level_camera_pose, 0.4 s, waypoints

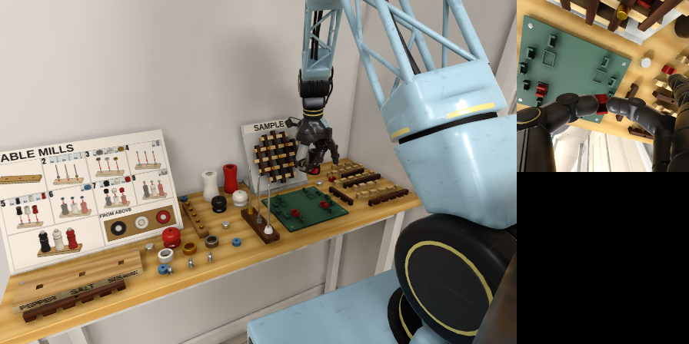R 172 429 895, 6 100 6, 70 -9 71, 9, tips 0 -18 158, 30 95 176, 0 14 160, -30 96 176. Base. Camera 547, 0 44 90, 100 1 0
R543607474506600506570491571009t500500500i500500500m500500500r500500500 B500500500

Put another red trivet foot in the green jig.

R543626475508600505589490544000t500506497m500492496
